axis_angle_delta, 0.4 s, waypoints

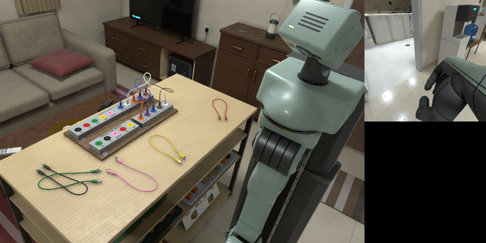R 381 203 98, -32 46 -83, 80 60 2, 7, tips 22 38 129, 24 75 130, 8 52 89, -14 48 79. Base. Camera 699 161 931, -64 -51 -58, -67 74 9

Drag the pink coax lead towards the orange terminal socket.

position: -0.2 0.0 0.0; rotation: -0.42 -0.79 -0.44 0.4; gripper: 0.6; thumb: 0.0 0.0 0.0; index: 0.0 0.0 0.1; middle: 0.0 0.0 0.0; ring: 0.0 0.1 -0.1
base: 0.0 0.0 -1.8
